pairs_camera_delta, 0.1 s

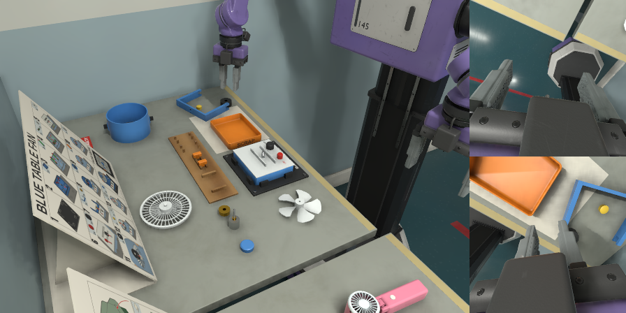R -16 -221 1186, -4 85 53, -95 -20 26, 30. L 377 32 713, 0 79 61, -64 -47 61, 94. Base. Camera 668, 0 -79 -61

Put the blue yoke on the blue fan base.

R: position x=-12 y=+6 z=+15 rotation rx=-6.5 ry=+5.3 rz=+7.9 | L: position x=+0 y=+0 z=+0 | base forward=+0 left=+0 turn_left=+0.0
